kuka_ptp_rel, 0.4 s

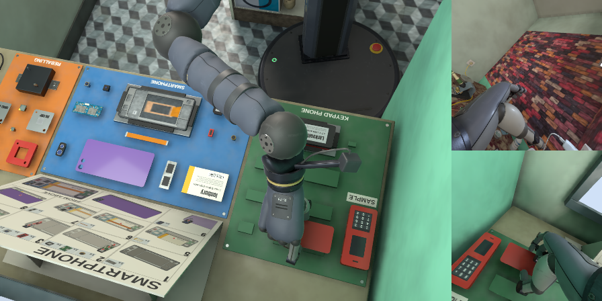R joints 68 36 -60 82 44 -72 64, 698 -208 35, 8 23 -97, 94 -33 0, 27, tips 16 18 107, 16 76 108, 6 44 69, -10 41 61, -21 40 55. L joints 15 14 9 139 1 -51 85, 537 281 285, 89 -45 5, -41 -84 -36, 96, tips 15 12 123, 21 -106 124, 4 -106 125, -13 -107 122, -28 -104 102. Torso joints 612. Camera 822 -257 804, -36 -10 -93, 5 99 -13

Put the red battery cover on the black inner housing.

R: PTP_REL {A1 -3.29, A2 7.02, A3 0.99, A4 19.11, A5 -0.62, A6 -7.53, A7 8.85}
R: GRIP(11.8)
L: PTP_REL {A1 0.16, A2 0.07, A3 0.02, A4 -0.12, A5 0.08, A6 -0.08, A7 0.01}
SET_torso({t1 -0.8})
